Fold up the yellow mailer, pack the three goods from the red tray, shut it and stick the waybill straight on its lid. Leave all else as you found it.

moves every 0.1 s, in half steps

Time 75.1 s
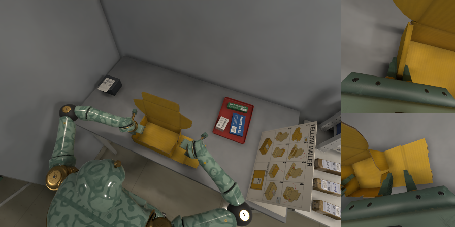C560 R517736330485592537584531456031e559701252 L443756371522592533590494458009e363690363

R595506470492512535500e513506412 L495514503489498478500
R594510468493510531500
R581520471498502522500
R563534477501492511500 L499514502
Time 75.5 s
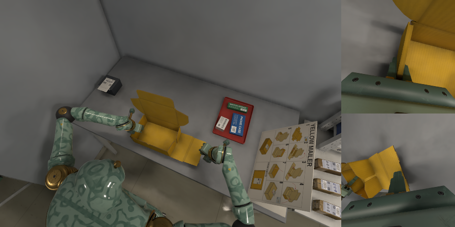C560 R535739324469588535575546452000e561703235 L442756371528591530590487458009e357693362

R547550481506482502500
R537560484511476499500
R516558493512482502500
R492548504511490509500
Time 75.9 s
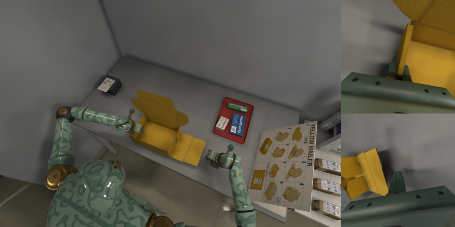C560 R541750322462585537579550465000e561706229 L442756371528591530590487458009e357693362

R470536514512494520500
R458524520514496527500
R452516523516498531500
R452510523517498532500
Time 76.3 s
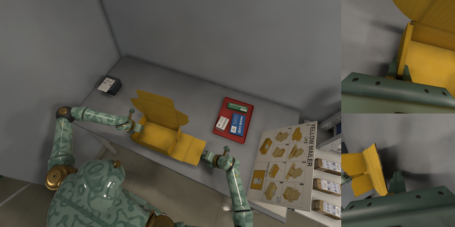C560 R532755325446572544568568474000e560711229 L442756371528591530590486458009e357693362

R454506524518496535500
R458506522517498532500
R473504514510500519500
R491502505504500508500
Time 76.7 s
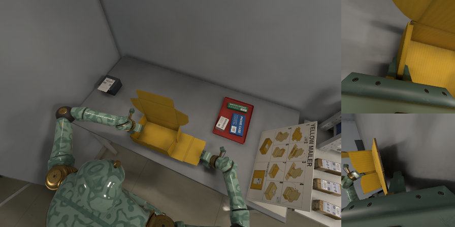C560 R525756329433556549555581482000e559716230 L442756371528591530590486458009e357693362

hold
hold
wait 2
R498500499
hold
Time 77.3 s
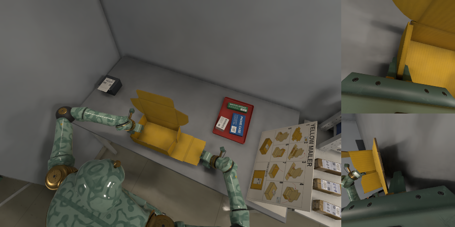C560 R525756329433556549555582482000e559716230 L442756371528591530590487458009e357693362

hold
hold
R491478505 L504510498505500512500
R480458512501500498513 L505508497511500525500
R472452518 L505508497509500520500
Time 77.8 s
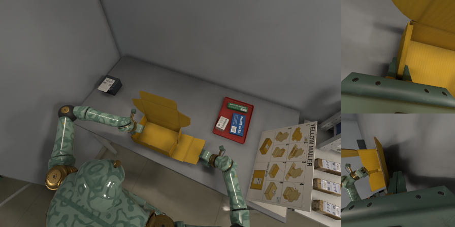C560 R523751330433556549555582482013e559715231 L443756371520592534591496458009e363690363

R465456520498498499540 L504506498
R457456524500500500500
R449456528503500500523
R445454529504502498500
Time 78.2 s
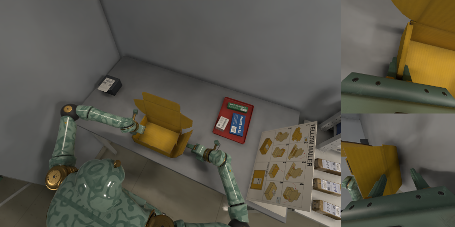C560 R514742335433556549556581483066e560714236 L443756371517592535591499458009e365690363

R442456530504504495491e500486534
R443474528505504491500
R444496527501504486507
R448514519496506476500
